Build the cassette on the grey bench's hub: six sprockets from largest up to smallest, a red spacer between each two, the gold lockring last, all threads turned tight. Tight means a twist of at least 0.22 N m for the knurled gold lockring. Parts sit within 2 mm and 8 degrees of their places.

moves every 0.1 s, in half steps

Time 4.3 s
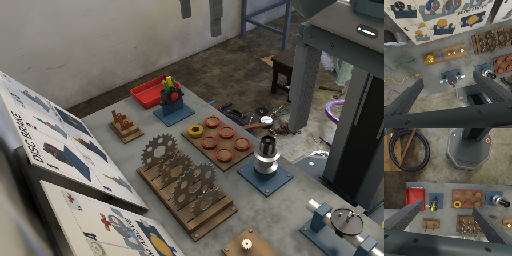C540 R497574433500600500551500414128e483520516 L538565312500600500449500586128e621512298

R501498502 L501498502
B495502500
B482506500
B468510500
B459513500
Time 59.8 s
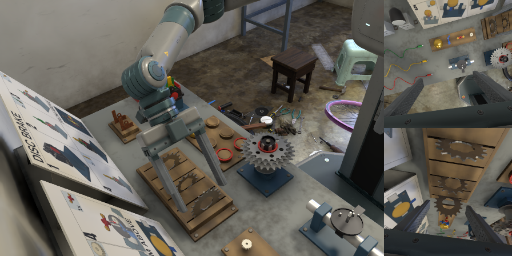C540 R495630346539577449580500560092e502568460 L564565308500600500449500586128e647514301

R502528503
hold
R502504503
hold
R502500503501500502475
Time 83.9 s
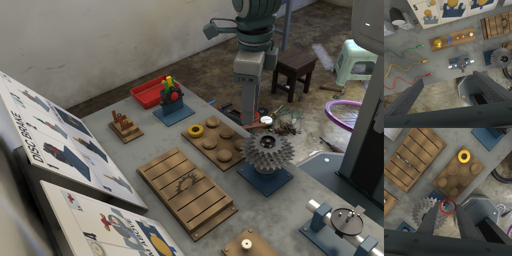C540 R524610386500600501533499594042e503526469 L564565309500600500449500586128e647514301

R552488399500494500500
R546510415
R528520450
R512520478497498499500
R502514496
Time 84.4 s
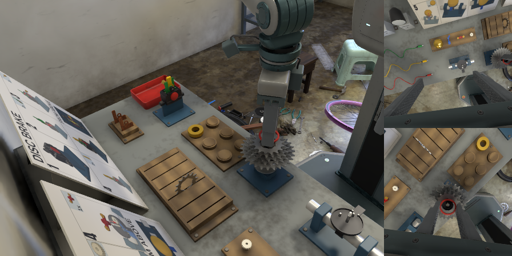C540 R531612372500600501531499595042e510528453 L564565308500600500449500586128e647514301

hold
hold
hold
hold
hold
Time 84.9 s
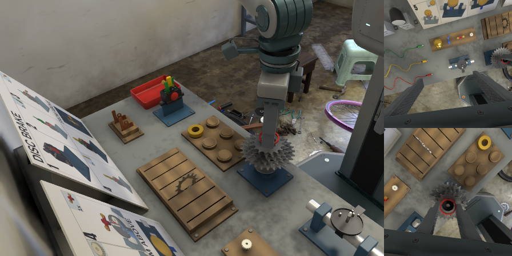C540 R531613372500600501530499595042e509529452 L564565308500600500449500586128e647514301

R501508502
R501516502
R501520502
R499516503500500500513
hold
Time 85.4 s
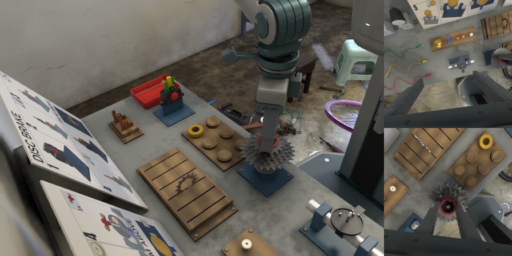C540 R531616372500600501530499595054e509530452 L564565308500600500449500586128e647514301

R502506503
hold
hold
hold
R490476499496502498522
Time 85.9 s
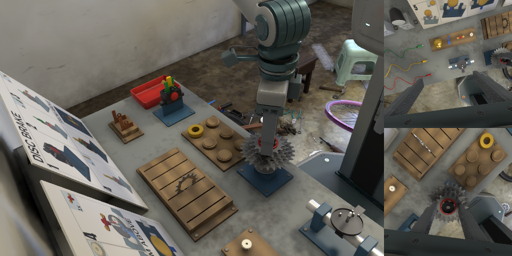C540 R531616372500600501530499595069e509531452 L564565308500600500449500586128e647514301

R475458497494508494500
R442456489487520482500
R409474483479530471500
R386494479473538460500
R376506478469542458500
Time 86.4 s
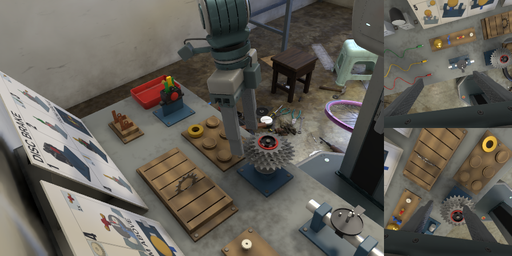C540 R515611368517598487548504588077e504536461 L564565308500600500449500586128e647514301

R376510476469544458500
R380514474467544459500
R384526473468544461500
R391540476470542462500
R414556483475534468500
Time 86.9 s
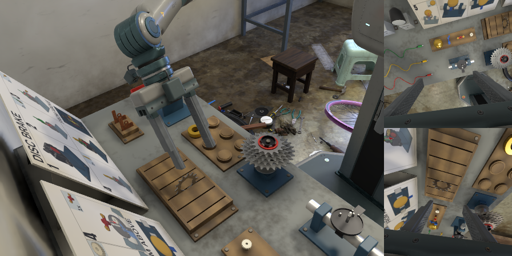C540 R490616362536583458574502567077e498555470 L564565308500600500449500586128e647514301

R442564489481526477500
R472554494
R490536499
R500516500497502499500
hold
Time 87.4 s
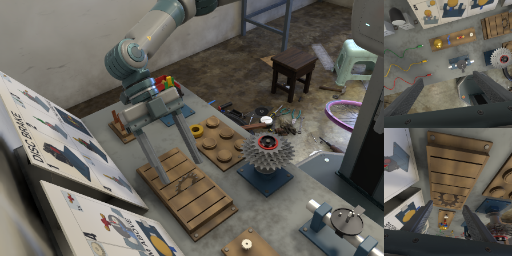C540 R484626361539577449579500561077e498566471 L564565308500600500449500586128e647514301

hold
hold
R501514502
R501530502
R502540503501502502500
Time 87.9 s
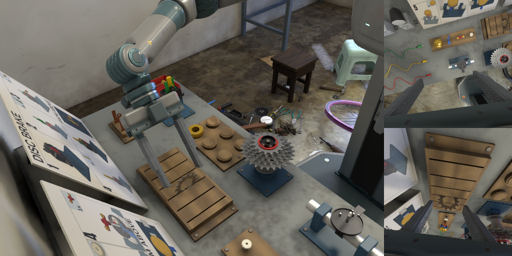C540 R484629361539577449579500561077e498568471 L564565308500600500449500586128e647514301

R502540503
R502532503
R502522503
hold
hold
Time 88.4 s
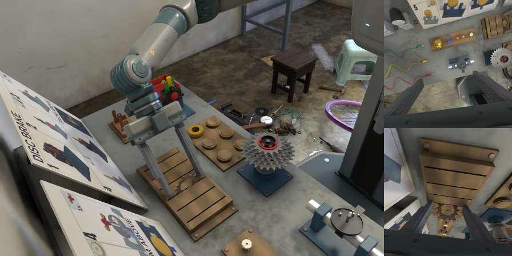C540 R485635361538577449580500560077e498571471 L564565308500600500449500586128e647514301

hold
R499498503500500500475
hold
hold
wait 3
R504470502500498504500
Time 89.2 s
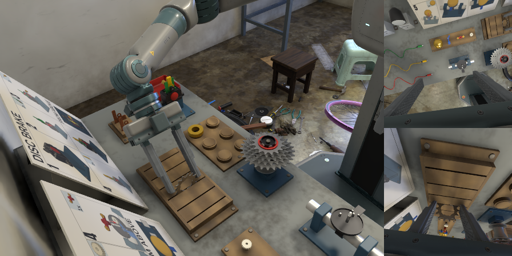C540 R484635361538577449580500560060e498571470 L564565308500600500449500586128e647514301

R505444504502494511500
R513430506507484526500
R525434510511472540500
R538444512516466552500
R546454514517464558500
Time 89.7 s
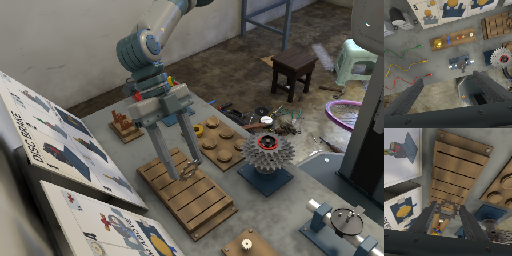C540 R488623362527587458570512570060e497558471 L564565308500600500449500586128e647514301

R552462515517464558500
R553466517517462558500e518402477
R556470517517462558500e524404471
R557472516517462558500e530408465
R560474517517464558500e535418457
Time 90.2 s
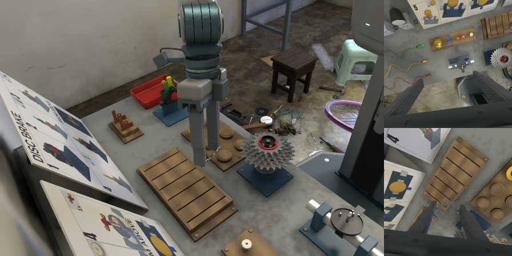C540 R499617364496596473538527588060e501536467 L564565308500600500449500586128e647514301

R560474517517464558500
R560474517518464559500
R560474517518464559500
R562474516517464558500
R562476516517464558500
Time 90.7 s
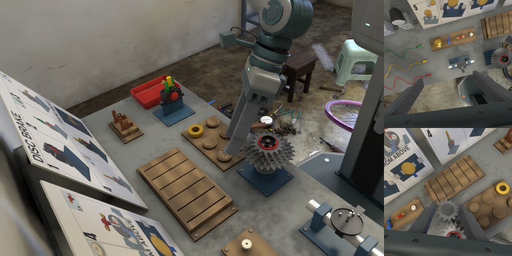C540 R512611367460589479501524597060e511519456 L564565308500600500449500586128e647514301

R562476516517464558500
R563480517517464558500
R563484517516466556500
R563492517516468552500e582472416
R552506515511478536500e564490429
